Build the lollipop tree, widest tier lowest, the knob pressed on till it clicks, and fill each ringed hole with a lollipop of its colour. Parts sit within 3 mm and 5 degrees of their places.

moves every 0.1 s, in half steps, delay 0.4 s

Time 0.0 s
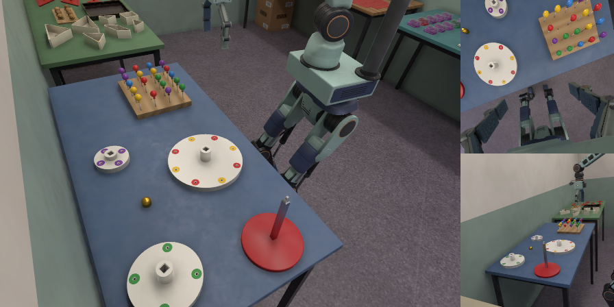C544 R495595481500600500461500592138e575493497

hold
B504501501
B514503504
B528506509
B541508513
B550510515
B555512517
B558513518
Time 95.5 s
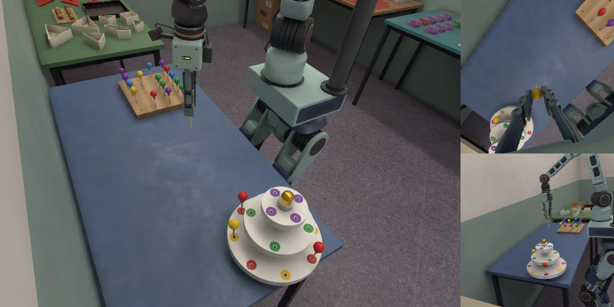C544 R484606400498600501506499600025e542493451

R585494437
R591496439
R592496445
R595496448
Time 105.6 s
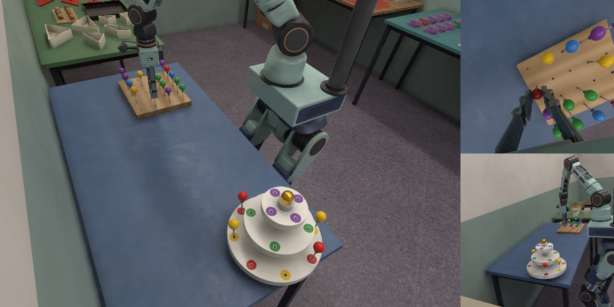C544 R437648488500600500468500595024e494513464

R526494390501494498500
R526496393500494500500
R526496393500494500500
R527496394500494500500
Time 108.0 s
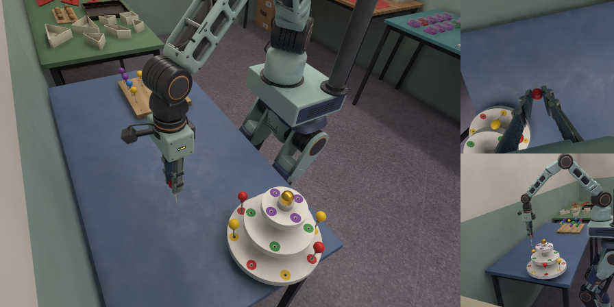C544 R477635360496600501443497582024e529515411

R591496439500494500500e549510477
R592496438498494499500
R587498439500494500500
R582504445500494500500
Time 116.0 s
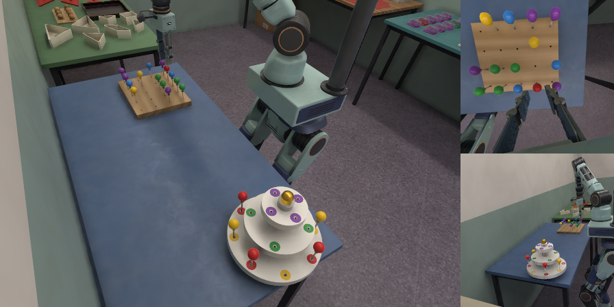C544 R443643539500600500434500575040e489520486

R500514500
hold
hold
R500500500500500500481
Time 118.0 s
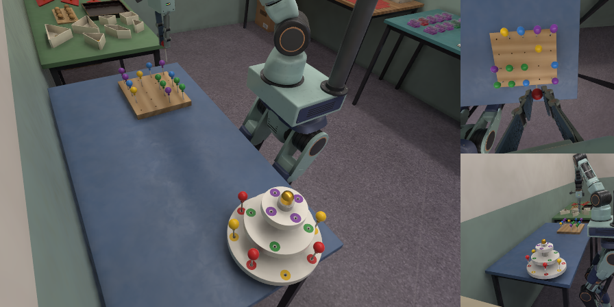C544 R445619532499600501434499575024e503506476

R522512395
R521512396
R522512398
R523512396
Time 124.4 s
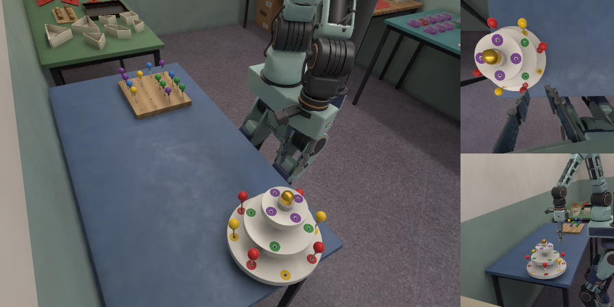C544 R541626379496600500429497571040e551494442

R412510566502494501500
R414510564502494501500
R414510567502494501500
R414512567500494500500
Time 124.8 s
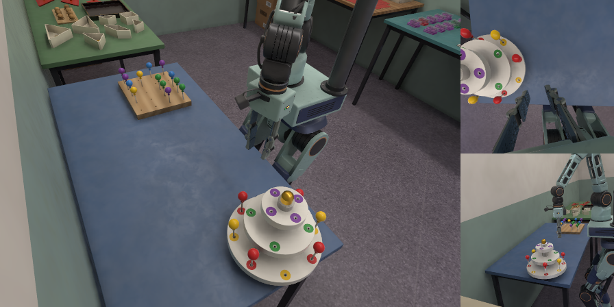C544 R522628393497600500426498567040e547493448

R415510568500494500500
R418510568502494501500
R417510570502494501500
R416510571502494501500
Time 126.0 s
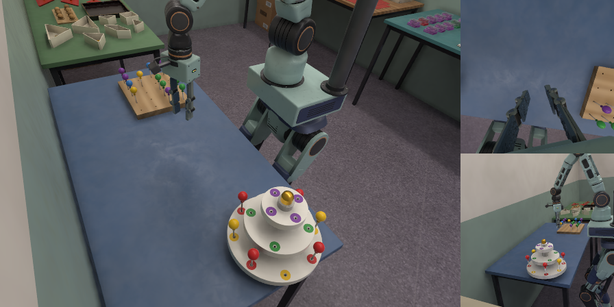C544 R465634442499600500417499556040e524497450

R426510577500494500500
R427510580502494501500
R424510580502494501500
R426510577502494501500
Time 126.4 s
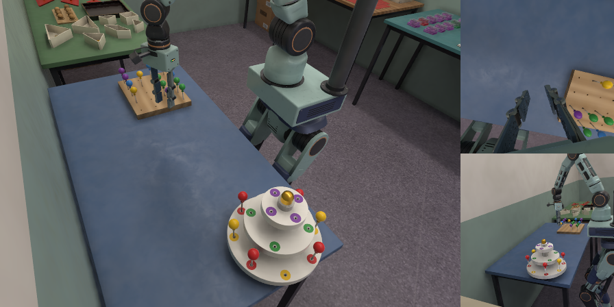C544 R451637457500600500415500552040e511502453

R426510577502496501500
R428510578502496501500
R433510572500494500500e452544528
R448506556
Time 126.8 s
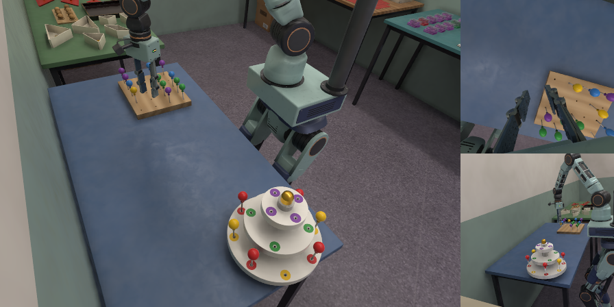C544 R434639475500600500412500548040e498510459

R465504538502498501500
R482502519
hold
hold
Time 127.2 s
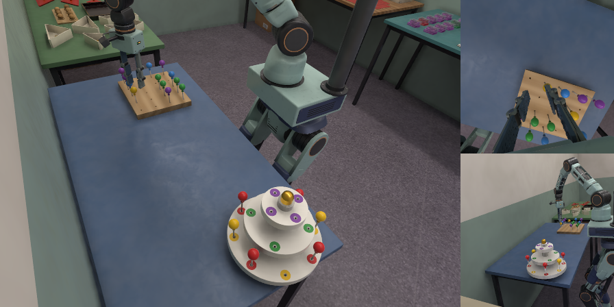C544 R420641490502600500411501545040e487520466

hold
R498514499
R498528499499498502500
R498538499
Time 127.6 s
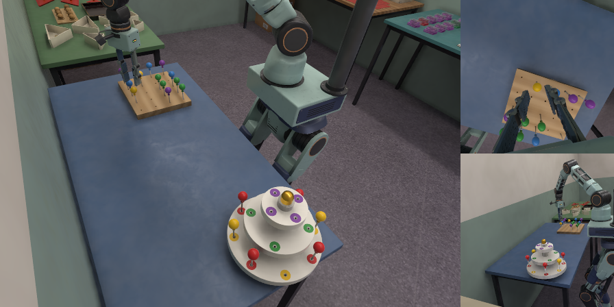C544 R418641493501600501410501545040e485521467

R500538500
R500534500
R500526500
R500514500
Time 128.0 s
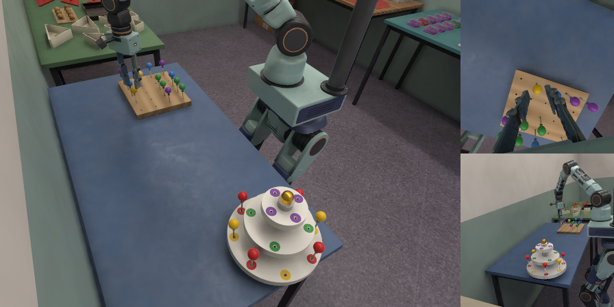C544 R417646492500600500410500544040e483523468

R500504500
hold
R500500500500500500481
hold
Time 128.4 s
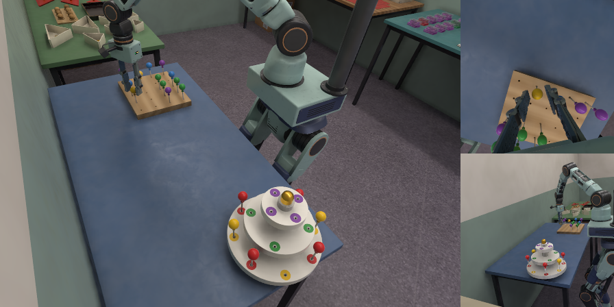C544 R417652492500600500410500544040e481526469

hold
hold
hold
hold
R500486500500500500496
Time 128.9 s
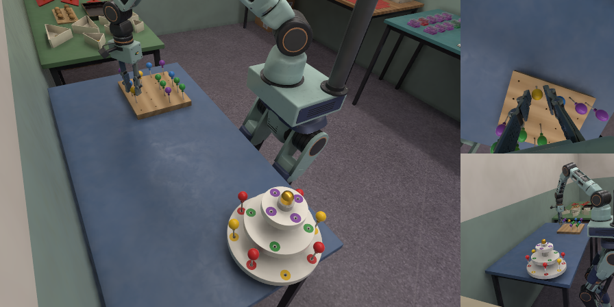C544 R417652492500600500410500544025e481526469

R500464500
R506442492
R514428476500496500500
R526434451
R538452426501496498500
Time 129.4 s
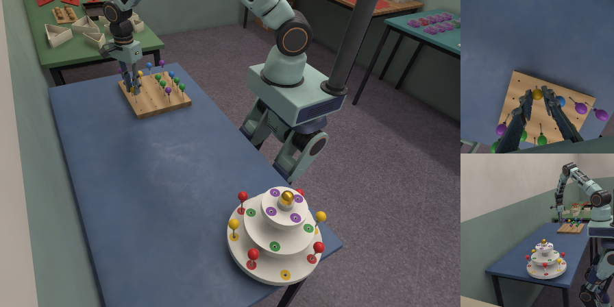C544 R417650492500600500410500544025e482524468

R545470411501494498500
R547482405500494500500
R549488406500494500500
R549488409e544476461
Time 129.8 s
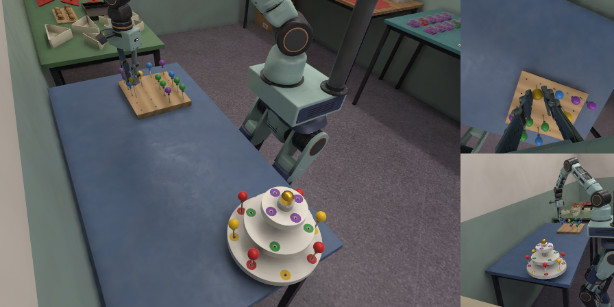C544 R421636485499600500409499542025e492514463

R549488406498496499500e543478462
R550488404498494499500
R549488406
R548488408500496500500
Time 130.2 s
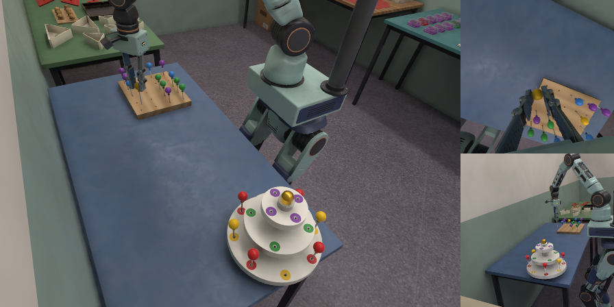C544 R432632464499600501408498538025e503507454

R549488406500494500500
R549488406498494499500
R549488406498496499500
R550488407500496500500
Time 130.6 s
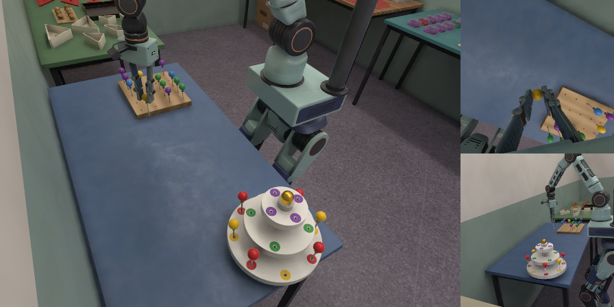C544 R443629443499600501406498535025e513502448

R554488405500494500500
R554486405
R555488408498496499500
R556488409498494499500
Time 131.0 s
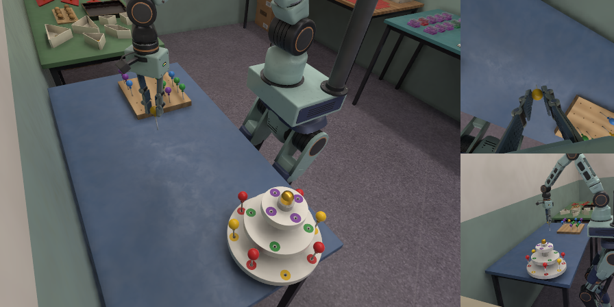C544 R454627423498600501405498532025e520500443

R557488412500494500500
R559488412500494500500
R560488415
R561488416497496500500e527504473
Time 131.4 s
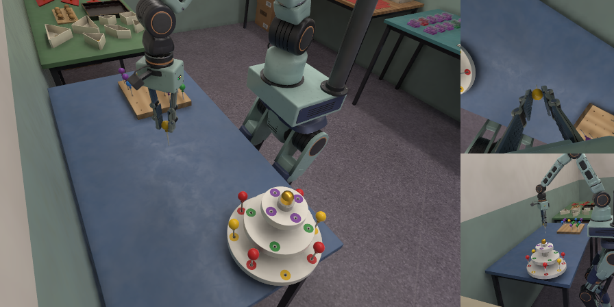C544 R466624402498600501404498528025e526499439

R563488417497494500500
R567488418500494500500
R569488417500496500500
R570488418500496500500
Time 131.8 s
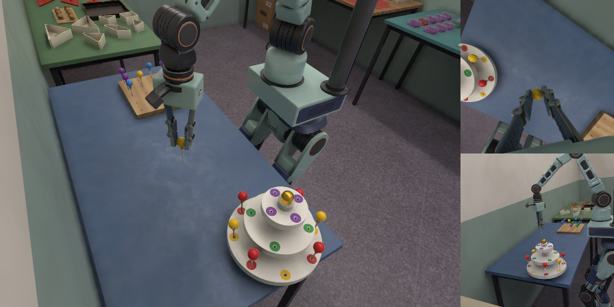C544 R479621383498600501403497525025e532500433

R572488422498494499500
R574488423498494499500
R575488424499496502500
R578488424499496502500
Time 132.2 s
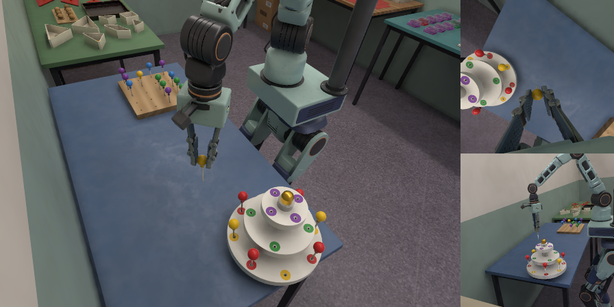C544 R494618365497600501402497521025e536502427

R578488427500494500500
R576488430498494499500
R577492428498496499500
R580500428498496499500
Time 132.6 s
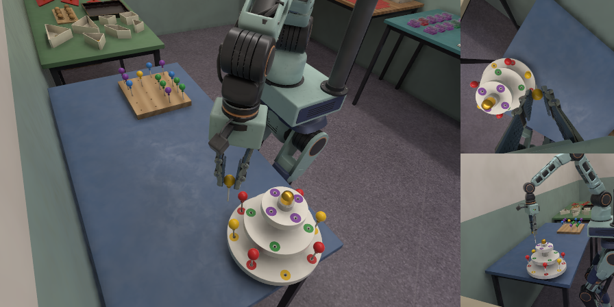C544 R511616348496600501402496517025e541505419

R575520431499494502500
R566546440499492502500
R549570454497492500500e524544453
R530588472498494499500
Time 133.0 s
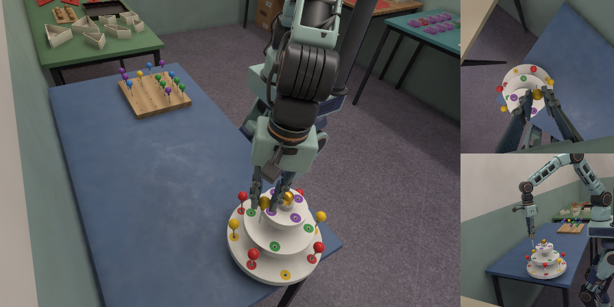C544 R528614332496600501401496514025e546511410

R513582487498496499500
R504562495
R502538501497498500500
R502514501
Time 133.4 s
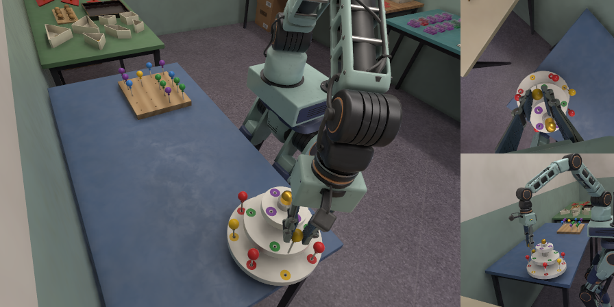C544 R541625320495600501400495508025e551522399

hold
hold
hold
R498512499
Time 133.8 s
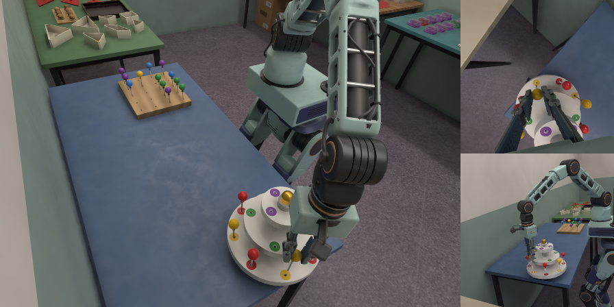C544 R542637319496600499400496507025e551525397

R498524499502500501500
R500526500
R500520500
R499520502
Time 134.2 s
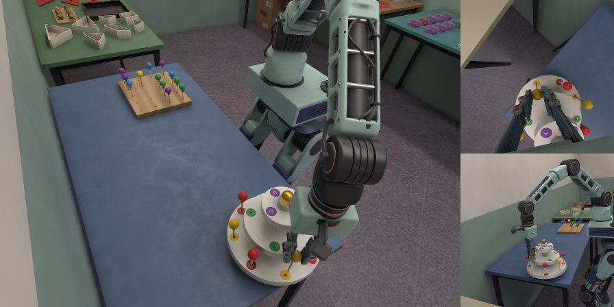C544 R542638319496600499400496506025e551525396

R500520500
R500518500
R500516500
R500512500
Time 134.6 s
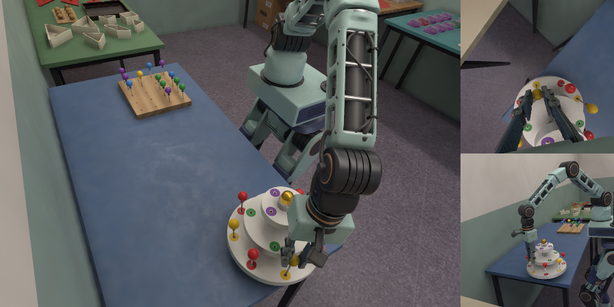C544 R542643319495600500400495506025e551528394

hold
hold
hold
R500500500500500500515
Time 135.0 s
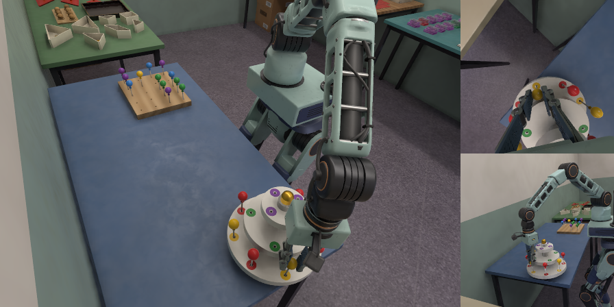C544 R542647319495600500400495506025e551529393

hold
hold
hold
R500496500
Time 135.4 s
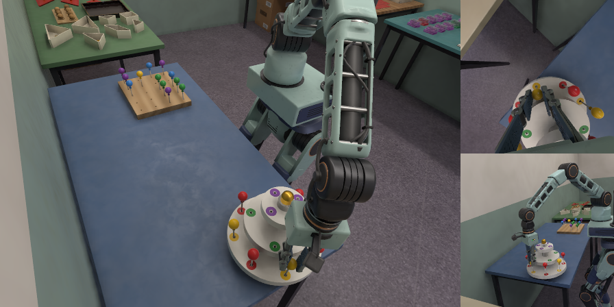C544 R542647319495600500400495506026e551529393

R500474500
R502448501
R499422504
R491406511
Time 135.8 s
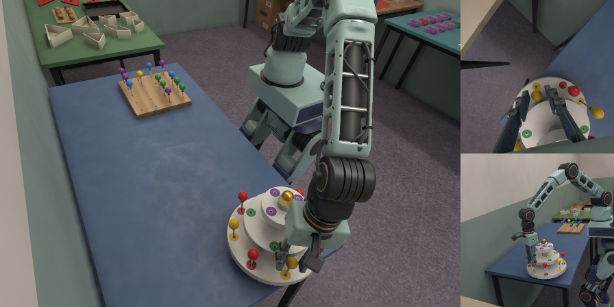C544 R542646319495600500400495506040e551529393

R476406527
R461416546501500498500
R446440562
R435462573
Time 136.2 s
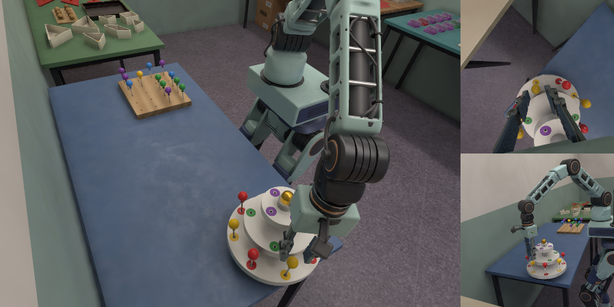C544 R541631320495600500400495506040e551521399

R430484579
R427496583
R427500583501500498500
R427500583
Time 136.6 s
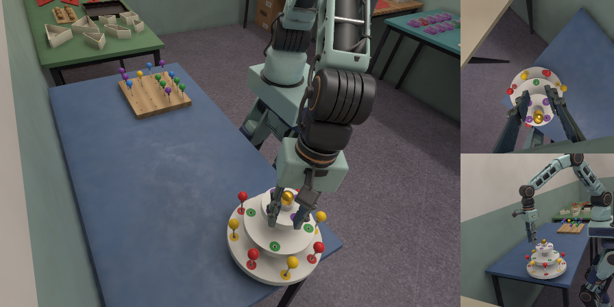C544 R530617333496600499400496506040e546510412

R429500584
R431502583
R433504585
R435506586
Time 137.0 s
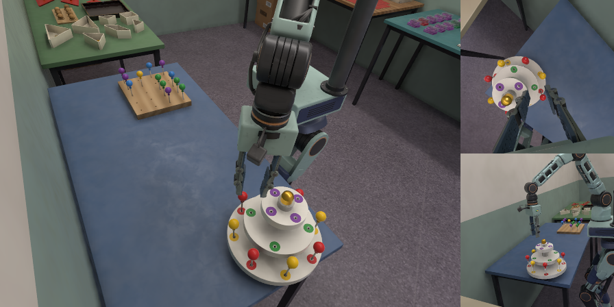C544 R514616351497600499400497506040e541502424

R435506589
R439508590
R444510591e495490529
R443512595501500498500e496492528
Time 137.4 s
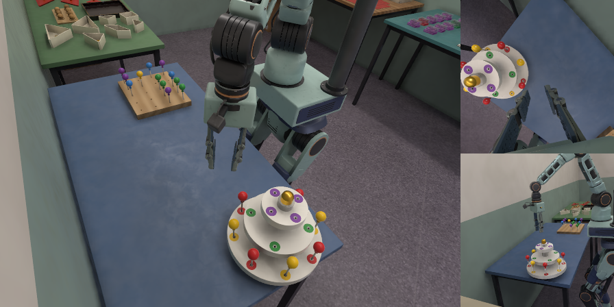C544 R499617370497600499400497506040e538498435

R446514595
R448514594
R450514596
R451516594
